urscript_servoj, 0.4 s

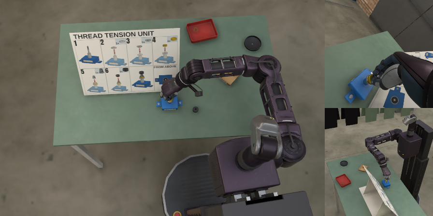R joints 86 9 -86 99 91 -58 -9, 387 172 86, 1 -1 -100, -12 99 -1, 8, tips 12 27 105, 19 46 105, 5 49 105, -8 34 51, -18 34 47. Torso joints 609. Base. Camera -66 281 1278, 33 -6 -94, -15 -99 0
servoj([1.4936, 0.1540, -1.4995, 1.7213, 1.5919, -1.0081, -0.1572])
rq_move(229)
set_thumb([0.012, 0.027, 0.105])
set_index([0.019, 0.046, 0.105])
set_middle([0.005, 0.049, 0.105])
set_ring([-0.008, 0.034, 0.051])
set_little([-0.018, 0.034, 0.047])
set_torso([0.609])
set_base([0.000, 0.000, 0.0000])

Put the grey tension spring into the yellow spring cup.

servoj([1.4804, 0.1522, -1.5085, 1.7181, 1.5784, -0.9992, -0.1602])
rq_move(255)
set_thumb([0.012, 0.031, 0.104])
set_index([0.019, 0.045, 0.105])
set_middle([0.005, 0.045, 0.104])
set_ring([-0.008, 0.035, 0.051])
set_base([0.000, 0.000, -0.0003])
